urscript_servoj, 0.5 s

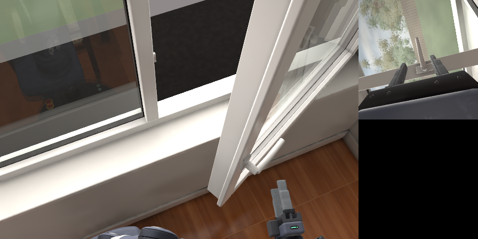R joints 125 31 54 -88 -108 5, -16 -472 1425, 96 -29 0, -1 -2 -100, 62. Torso joints 540. Camera -180 -123 2365, 42 -18 -89, -38 -92 1
servoj([2.1865, 0.5393, 0.9342, -1.5400, -1.8898, 0.0844])
rq_move(111)
set_torso([0.540])

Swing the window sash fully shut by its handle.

servoj([2.0070, 0.5883, 0.8752, -1.5481, -1.7797, 0.0938])
rq_move(142)
